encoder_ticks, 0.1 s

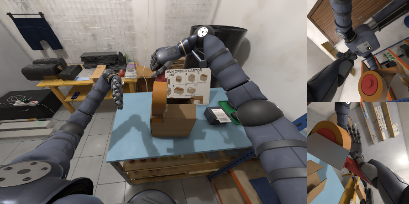R joints 85 0 -49 57 104 -81 -78, 573 143 1166, 24 46 -85, -60 76 24, 0, tips 66 95 79, 22 47 83, 5 45 77, -12 43 72, -29 46 68. L joints 39 40 -15 91 155 -104 -139, 423 184 1142, 4 -100 2, 98 3 -20, 30, tips 57 -104 74, 27 -144 97, 5 -153 102, -18 -144 99, -39 -120 89. Torso joints 680. Base. Head 17 43. Camera 131 24 1396, 70 22 -68, 30 -96 0
3019,2043,1495,2696,3231,1125,1156,0,66,95,79,22,47,83,5,45,77,-12,43,72,-29,46,68,2494,2508,1873,3082,3815,869,469,30,57,-104,74,27,-144,97,5,-153,102,-18,-144,99,-39,-120,89,680,0,0,2048,2244,2537

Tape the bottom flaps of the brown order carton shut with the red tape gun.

3022,2043,1493,2706,3232,1123,1175,0,64,95,80,22,46,78,5,46,73,-12,44,68,-29,46,67,2485,2516,1881,3095,3821,872,469,29,55,-104,74,27,-144,97,5,-153,103,-18,-146,97,-39,-120,89,680,-15,0,2077,2243,2536
